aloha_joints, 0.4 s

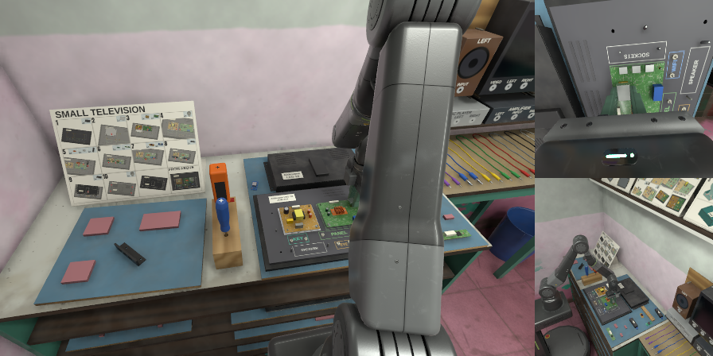R joints 17 46 93 0 41 74, 496 -198 59, 0 0 -100, -100 2 0, 21. Torso joints 474. Base. Camera -10 163 637, 74 -14 -66, -18 -98 0
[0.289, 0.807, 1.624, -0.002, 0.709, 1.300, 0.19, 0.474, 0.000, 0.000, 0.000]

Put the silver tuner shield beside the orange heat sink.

[0.289, 0.813, 1.626, -0.002, 0.700, 1.300, 0.00, 0.474, 0.000, 0.000, 0.000]
